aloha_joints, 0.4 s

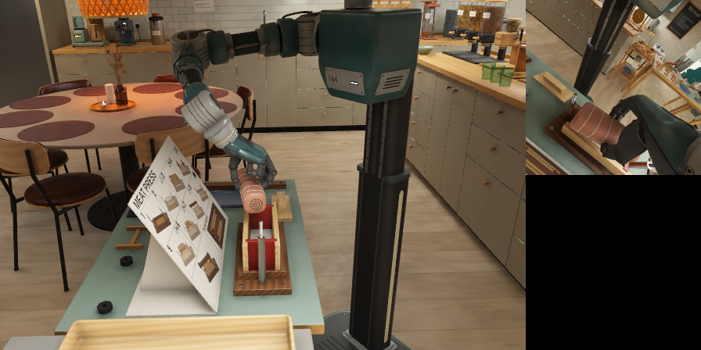R joints 85 27 -104 97 122 -78 -91, 384 -1 188, -4 -8 -100, -91 42 0, 46, tips 15 15 124, 24 77 125, 7 77 125, -10 43 56, -22 42 51. Torso joints 810. Base. Camera 913 835 622, -52 -77 -38, -82 57 -2
[1.488, 0.463, -1.820, 1.684, 2.125, -1.355, -1.597, 0.48, 0.015, 0.015, 0.124, 0.024, 0.077, 0.125, 0.007, 0.077, 0.125, -0.010, 0.043, 0.056, -0.022, 0.042, 0.051, 0.810, 0.000, 0.000, 0.000]

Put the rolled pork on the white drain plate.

[1.426, 0.410, -1.838, 1.646, 2.086, -1.211, -1.477, 0.33, 0.016, 0.030, 0.122, 0.023, 0.068, 0.124, 0.006, 0.069, 0.123, -0.010, 0.044, 0.056, -0.021, 0.042, 0.051, 0.811, 0.000, 0.000, 0.000]
